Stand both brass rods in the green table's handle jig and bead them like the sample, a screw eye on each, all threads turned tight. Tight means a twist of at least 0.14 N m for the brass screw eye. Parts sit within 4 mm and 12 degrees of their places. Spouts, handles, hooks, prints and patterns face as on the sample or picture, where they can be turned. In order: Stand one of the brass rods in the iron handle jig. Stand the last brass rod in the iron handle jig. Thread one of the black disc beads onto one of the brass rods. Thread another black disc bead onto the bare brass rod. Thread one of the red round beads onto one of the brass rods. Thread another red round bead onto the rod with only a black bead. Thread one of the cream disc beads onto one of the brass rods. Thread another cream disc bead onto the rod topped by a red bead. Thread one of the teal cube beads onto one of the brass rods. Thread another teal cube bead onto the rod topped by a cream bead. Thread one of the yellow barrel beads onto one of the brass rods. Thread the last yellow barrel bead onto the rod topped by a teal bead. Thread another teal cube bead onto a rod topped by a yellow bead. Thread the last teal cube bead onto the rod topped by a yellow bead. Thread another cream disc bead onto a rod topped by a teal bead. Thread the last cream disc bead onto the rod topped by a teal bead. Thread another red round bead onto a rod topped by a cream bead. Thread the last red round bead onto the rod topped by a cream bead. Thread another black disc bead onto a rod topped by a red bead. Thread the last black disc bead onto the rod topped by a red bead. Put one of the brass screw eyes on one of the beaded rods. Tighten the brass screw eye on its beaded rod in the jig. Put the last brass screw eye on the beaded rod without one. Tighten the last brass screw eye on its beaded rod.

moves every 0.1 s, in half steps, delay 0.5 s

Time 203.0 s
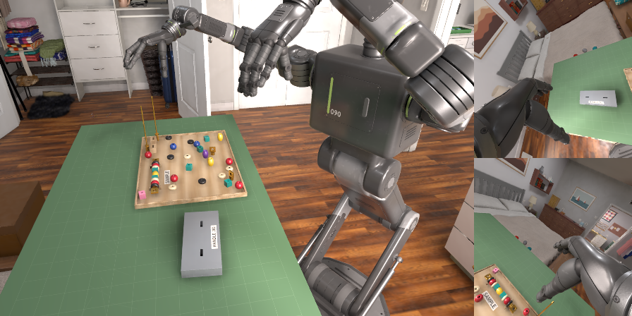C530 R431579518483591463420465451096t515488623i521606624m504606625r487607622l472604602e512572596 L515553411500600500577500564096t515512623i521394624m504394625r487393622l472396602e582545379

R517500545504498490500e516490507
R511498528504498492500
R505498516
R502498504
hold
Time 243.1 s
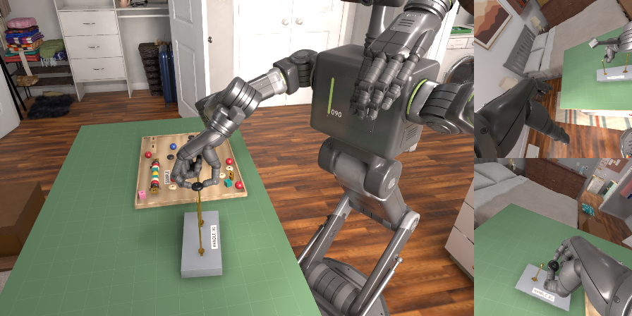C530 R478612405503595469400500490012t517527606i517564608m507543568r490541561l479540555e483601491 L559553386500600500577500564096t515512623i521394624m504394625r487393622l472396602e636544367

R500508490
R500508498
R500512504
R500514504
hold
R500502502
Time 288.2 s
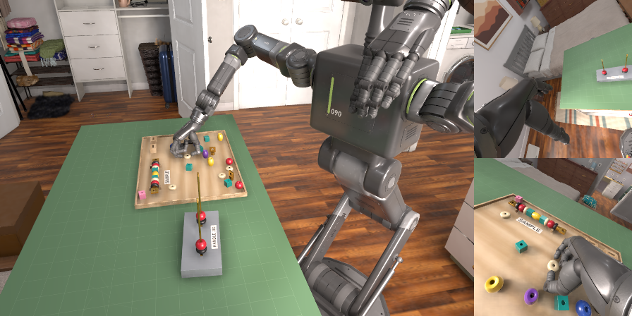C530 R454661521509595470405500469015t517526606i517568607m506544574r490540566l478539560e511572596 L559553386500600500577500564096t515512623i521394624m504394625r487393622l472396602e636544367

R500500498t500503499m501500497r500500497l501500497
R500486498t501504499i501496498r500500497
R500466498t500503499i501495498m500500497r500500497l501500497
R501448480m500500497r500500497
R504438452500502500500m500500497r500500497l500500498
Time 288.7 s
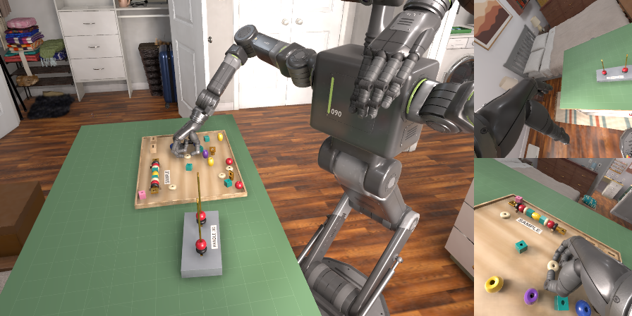C530 R454661521509595470405500469012t517527606i518564608m506543574r490540566l478539560e511572596 L559553386500600500577500564096t515512623i521394624m504394625r487393622l472396602e636544367

R506436422m500500497r500500497l500501498
R509440400500506498500
R509444390500506498500m500500497r500501498l500501498
R510444386500506500500
R510444388500506502500
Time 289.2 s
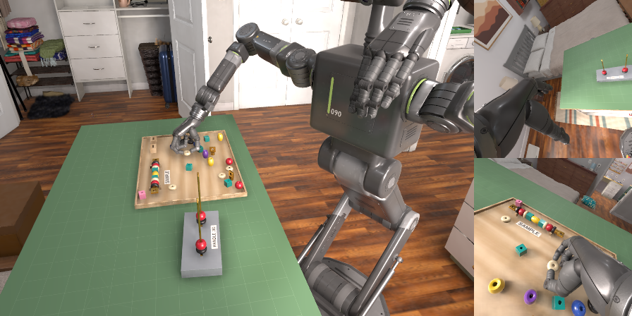C530 R454655520509595470405500469011t518528607i518564608m506544569r490540562l479539556e513570596 L559553386500600500577500564096t515512623i521394624m504394625r487393622l472396602e636544367

R510444386500506500500t499503498m500501499r500502499l500501499
R510444388500506500500
R510444388500506500500e423528404
R510444388500508500500e427522398
R510444388500508500500
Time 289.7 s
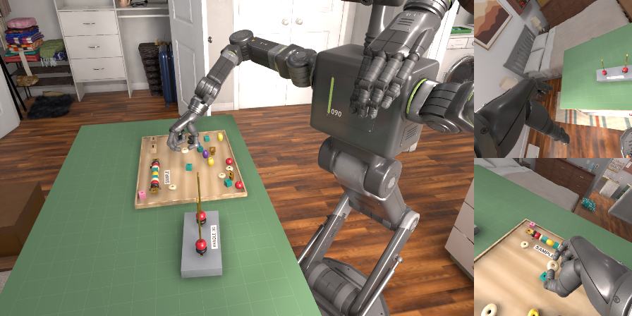C530 R456641498509595470404500473011t518528607i518564608m506544565r490541558l479540553e504576591 L559553386500600500577500564096t515512623i521394624m504394625r487393622l472396602e636544367

R511446390500506500500
R511446390500506500500
R511444390500506500500
R512444388500506500500e468484369
R518450389500506502500e478478371
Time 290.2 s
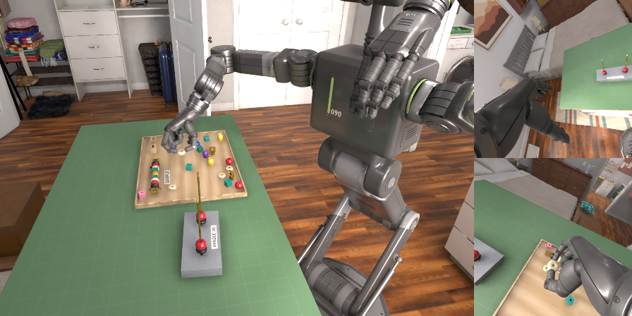C530 R458628471507595470402500478011t517528607i518564608m506545564r490542557l478541552e486585571 L559553386500600500577500564096t515512623i521394624m504394625r487393622l472396602e636544367

R528460389500506502500
R545476391500508500500
R559490396500508500500
R567504404500506500500e518496383
R563510410498504502500e523496393
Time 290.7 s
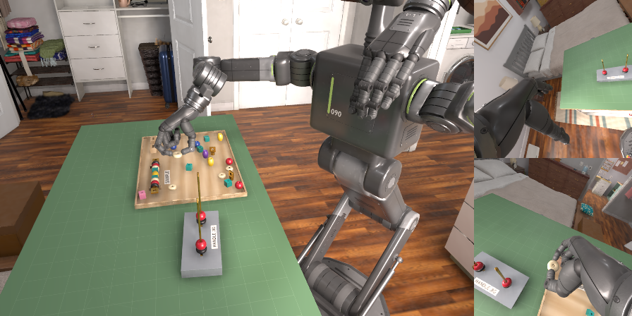C530 R460615445506595470401501483011t517528607i518564608m506545564r490542557l478541552e474585541 L559553386500600500577500564096t515512623i521394624m504394625r487393622l472396602e636544367

R548512423498504500500e523498417
R530510439
R513504462
hold
R500500500
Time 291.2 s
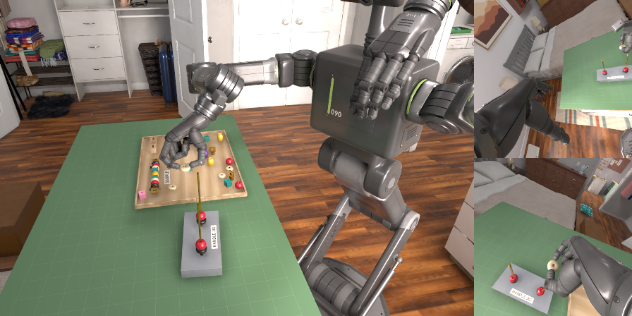C530 R471610418504595470401500489011t517528607i518564608m506545564r490542557l478541552e474583510 L559553386500600500577500564096t515512623i521394624m504394625r487393622l472396602e636544367

hold
hold
hold
hold
R500498504
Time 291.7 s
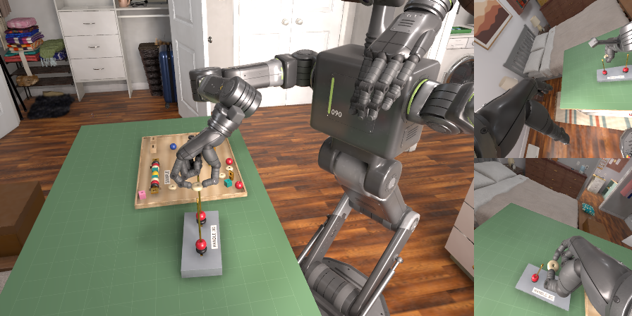C530 R478612405503595470400500491011t517528607i518564608m506545564r490542557l478541552e478582496 L559553385500600500577500564096t515512623i521394624m504394625r487393622l472396602e636544367

R500496506
hold
hold
R500498504
hold
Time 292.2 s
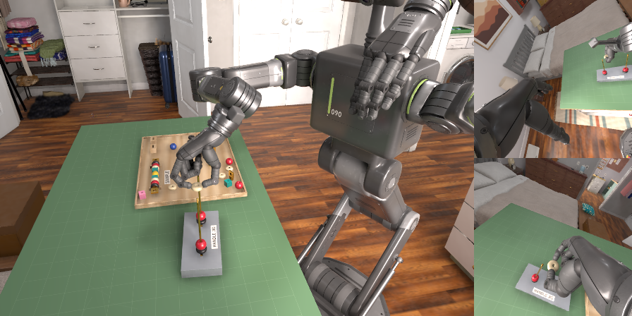C530 R478612405503595469400500490011t517528607i518564608m506545564r490542557l478541552e478583496 L559553386500600500577500564096t515512623i521394624m504394625r487393622l472396602e636544367

R500500500
R500502486
R503504474
R503506470
R503506478
R500508490
R500508500
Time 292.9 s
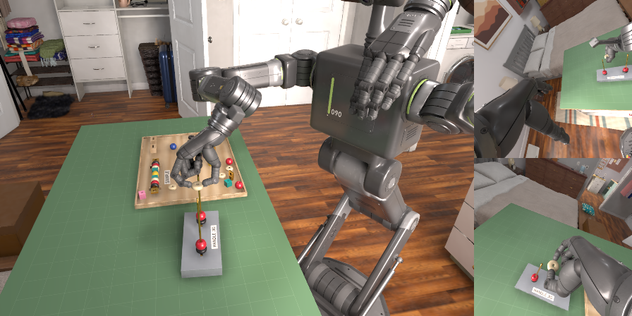C530 R478612405503595469400500490011t517528607i518564608m506545564r490542557l478541552e477583497 L559553386500600500577500564096t515512623i521394624m504394625r487393622l472396602e636544367

R500512504
R500512504
R500510502
hold
hold
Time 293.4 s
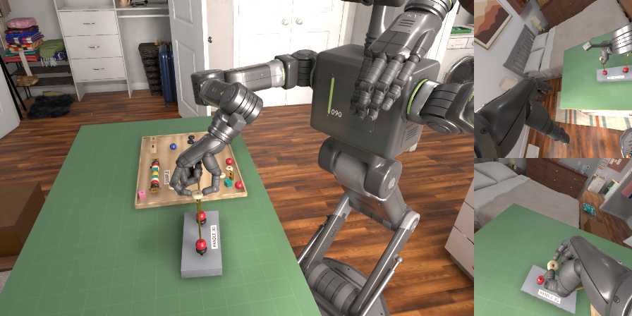C530 R479614399503595470400500490011t517528607i518564608m506545564r490542557l478541552e480583492 L559553385500600500577500564096t515512623i521394624m504394625r487393622l472396602e636544367

hold
R500518504
R500542504
R500570504e502532504
R500580502e502534506
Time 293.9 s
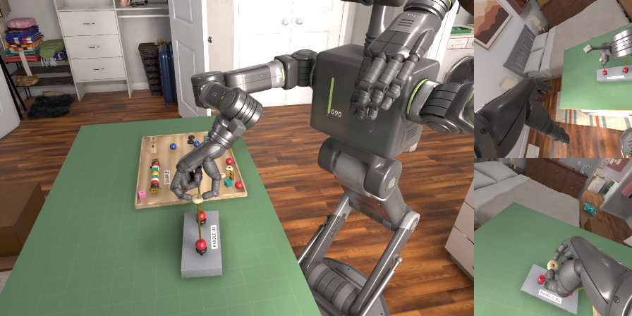C530 R478616399503595469400500490011t517528607i518564608m506545564r490542557l478541552e480585492 L559553386500600500577500564096t515512623i521394624m504394625r487393622l472396602e636544367

R500588502
R500586502
R500574502
R500556502
R500532502
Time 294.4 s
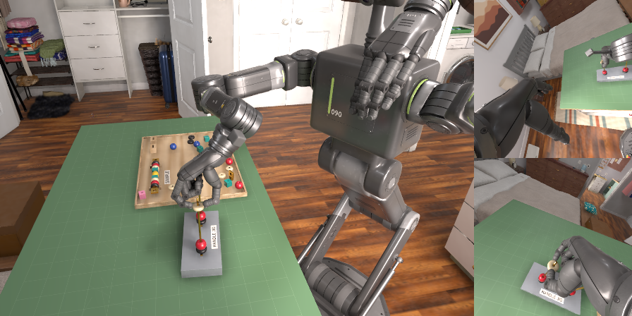C530 R478624399503595469400500490011t517528607i518564608m506545564r490542557l478541552e480588492 L559553386500600500577500564096t515512623i521394624m504394625r487393622l472396602e636544367

hold
hold
hold
R500500504t499502499i500498500
Rt500501500i500499500
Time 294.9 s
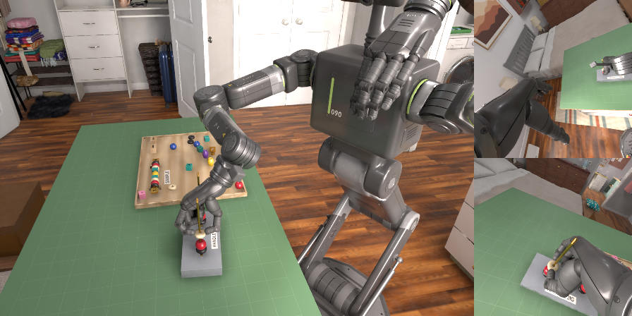C530 R478643399503595469400500490011t517528607i518564608m506545564r490542557l478541552e481598493 L559553386500600500577500564096t515512623i521394624m504394625r487393622l472396602e636544367

R500504502t500499500i500501500
R500504502t500498500i500502499
R500504502t500497500i500503500
R500498504t499492501i499508500m500499505r500499504l500500502
R498474512t499494500m500500506l500499503
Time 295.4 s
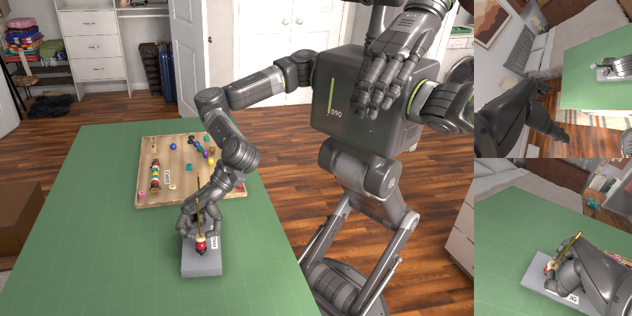C530 R478645399503595469400500490011t517528607i518564609m506545564r490542557l478541552e481599494 L559553386500600500577500564096t515512623i521394624m504394625r487393622l472396602e636544367

R497442518m500500506e488468512
R497408518t500500499m500500505r500500502l501498504e486450508
R500388512m500499504r500500502e488442500
R500382508l501499503e492442494
R500380508500502500500r500500502l500500502e494438496
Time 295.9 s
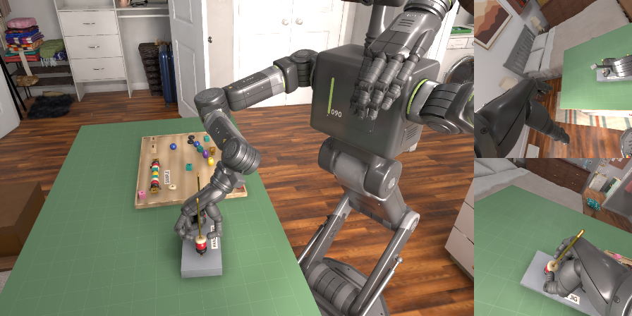C530 R478645400503595469400500490020t517522607i517570608m506544567r490542559l478541553e481600494 L559553386500600500577500564096t515512623i521394624m504394625r487393622l472396602e636544367

R489392530500508500500
R478416557500518500500r500500502l500500501
R463452587500526500500
R457480605500532500500r500499501
R452500613502536500500e480490573
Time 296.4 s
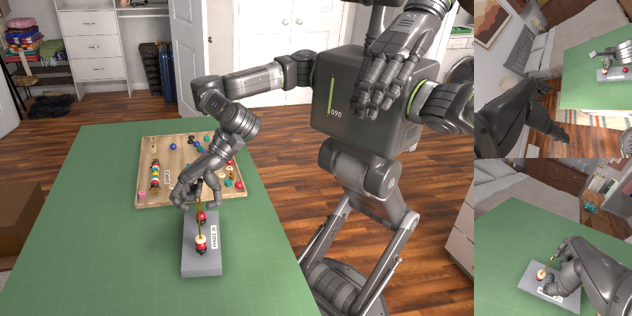C530 R478623402503595469400500491022t516521606i517573608m506543574r490541563l479539558e479589495 L559553386500600500577500564096t515512623i521394624m504394625r487393622l472396602e636544367

R452510611502538500500r500499501e481468581
R453524607500540500500e485468582
R457542603500540500500e490482578
R461562595500540498500e494498566
R463574587502538500500e496516556
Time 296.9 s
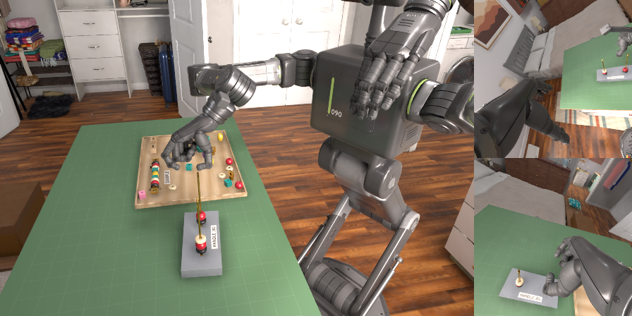C530 R471608419497595469400500509022t516521606i517573608m506543574r490541565l479539559e475581504 L559553386500600500577500564096t515512623i521394624m504394625r487393622l472396602e636544367

R465584581502538500500e499532546
R468586577502536500500e501540542
R468588575500536500500e503540540
R468588575500536500500e505538538
R470586573500534500500
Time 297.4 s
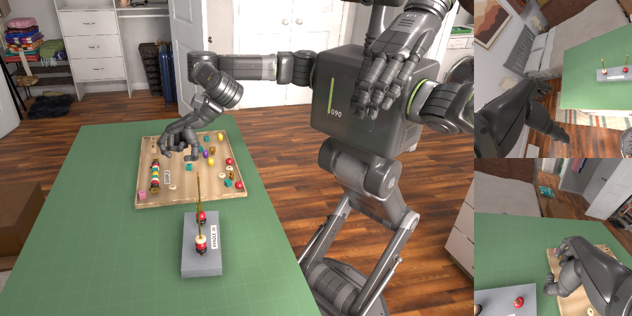C530 R461618444488595471409500541022t516521606i517573608m506543574r490540566l479539559e472577522 L559553386500600500577500564096t515512623i521394624m504394625r487393622l472396602e636544367

R470584569500532500500
R476576557500522500500
R483562541500512500500
R489536524
hold
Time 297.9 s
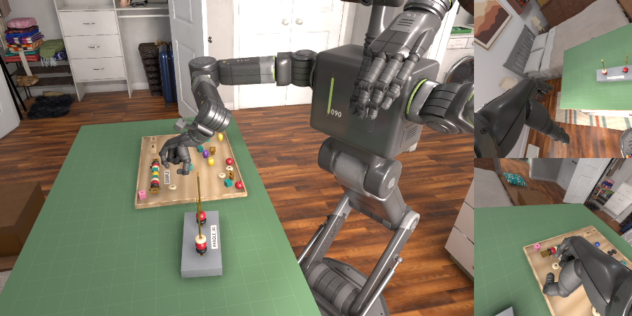C530 R452639462480595477425500566022t516521606i517573608m506543574r490540566l479539559e473586533 L559553386500600500577500564096t515512623i521394624m504394625r487393622l472396602e636544367

hold
hold
hold
hold
hold
